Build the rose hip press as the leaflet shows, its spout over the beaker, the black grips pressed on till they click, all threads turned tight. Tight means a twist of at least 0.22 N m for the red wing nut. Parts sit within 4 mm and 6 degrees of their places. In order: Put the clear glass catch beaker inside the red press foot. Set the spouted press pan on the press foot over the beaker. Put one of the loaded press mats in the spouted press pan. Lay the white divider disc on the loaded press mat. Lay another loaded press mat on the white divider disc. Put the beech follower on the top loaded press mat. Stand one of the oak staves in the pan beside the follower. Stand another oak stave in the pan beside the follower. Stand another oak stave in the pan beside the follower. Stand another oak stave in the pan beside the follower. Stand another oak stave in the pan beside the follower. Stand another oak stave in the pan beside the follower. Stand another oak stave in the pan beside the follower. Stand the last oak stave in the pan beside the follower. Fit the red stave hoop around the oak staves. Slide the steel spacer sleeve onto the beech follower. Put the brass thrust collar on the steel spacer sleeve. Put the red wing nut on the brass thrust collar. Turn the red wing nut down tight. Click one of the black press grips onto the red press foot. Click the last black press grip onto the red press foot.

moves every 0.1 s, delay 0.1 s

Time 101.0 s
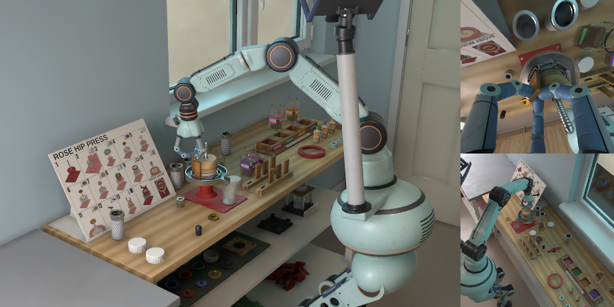C523 R471722764509600503599491513005t500486632i506506631m493506630e544624750

R500504500
R500504500
hold
hold
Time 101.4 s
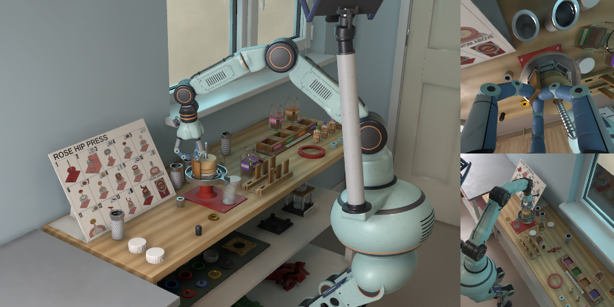C523 R471723764508600504599491513005t500486632i506506631m493506630e544624750

hold
Rt500502499i498498499m501498499
Rt500501500i499500500m501500500
Rt500498500i502501500m498501500
Rt500496500i504502500m496502500
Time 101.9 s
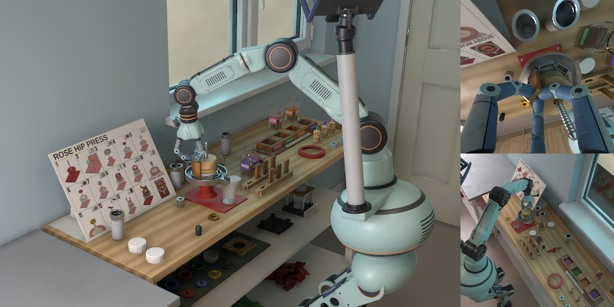C523 R471723764508600504599491513006t500485632i506506631m493506631e544624750

Rt500491500i511505500m491505500
Rt500491500i512505501m490504501
Rt500496500i509503501m492503502
Ri504501501m495501502
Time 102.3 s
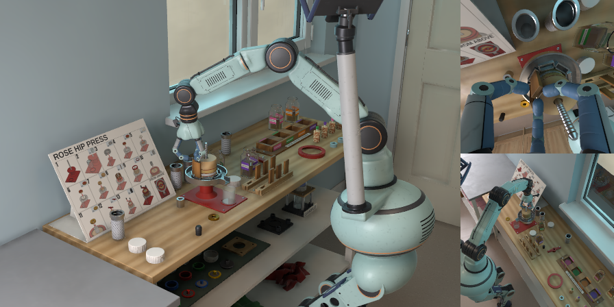C523 R471723764508600504599491513025t500476632i516511631m485510631e544624750

Rt500502500i502500501m496501502
hold
R500493500500498500500m496501502
R501479500500495500500
